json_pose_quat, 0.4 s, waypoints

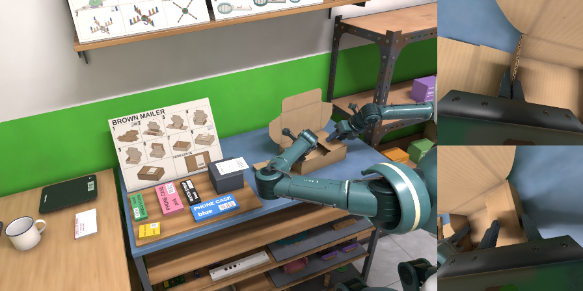R 574 33 853, 53 32 -79, 11 -95 -30, 49. L 569 247 799, 55 10 -83, 17 -99 -1, 2. Base. Camera -456 748 1630, 82 -17 -54, -25 -96 -8
{"right": {"position": [0.574, 0.033, 0.853], "rotation": [0.164, -0.946, -0.012, -0.281], "gripper": 0.049}, "left": {"position": [0.569, 0.247, 0.799], "rotation": [0.027, -0.953, -0.079, -0.293], "gripper": 0.002}, "base": [0.000, 0.000, 0.000]}

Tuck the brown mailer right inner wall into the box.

{"right": {"position": [0.583, 0.041, 0.846], "rotation": [0.101, -0.952, -0.035, -0.287], "gripper": 0.048}, "left": {"position": [0.568, 0.244, 0.791], "rotation": [0.022, -0.954, -0.070, -0.291], "gripper": 0.000}}
